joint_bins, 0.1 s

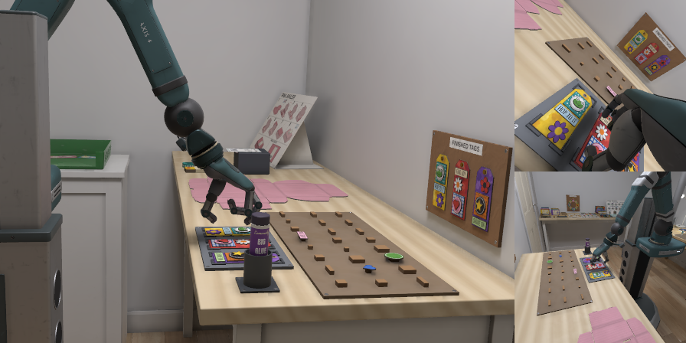R joints 89 21 133 -7 -1, 83 -441 36, -1 7 -100, 3 -100 -7, 36, tips 15 12 112, 15 82 113, 6 44 74. Torso joints 595. Base. Camera -1053 -300 343, 97 -17 -17, -16 -99 4

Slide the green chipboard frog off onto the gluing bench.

123 130 126 130 127 96 128 128 128 128 128 128 128 128 128 128 128 128 128
